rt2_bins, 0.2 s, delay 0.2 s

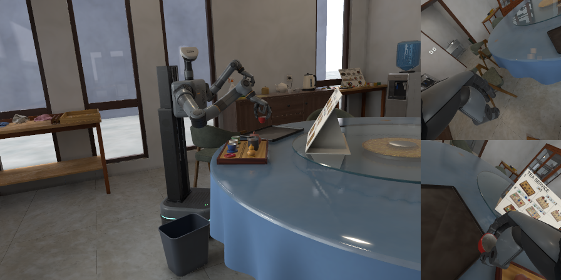R 579 -194 903, 0 1 -100, 100 -6 0, 40, tips 17 18 123, 26 74 125, 6 74 125, -13 42 57. L 375 554 1046, -1 0 -100, -99 -11 1, 22, tips 17 -28 123, 25 -66 125, 6 -66 124, -13 -40 67. Base. Camera 820 -2041 1212, -29 93 -23, 96 29 -7

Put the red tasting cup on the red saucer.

0 114 82 129 128 128 96 189 128 128 128 128 128 128 128 128 128 128 128 128 128 128 128 128 128 128 195 128 128 128 128 128 128 128 128 128 128 128 128 128 128 128
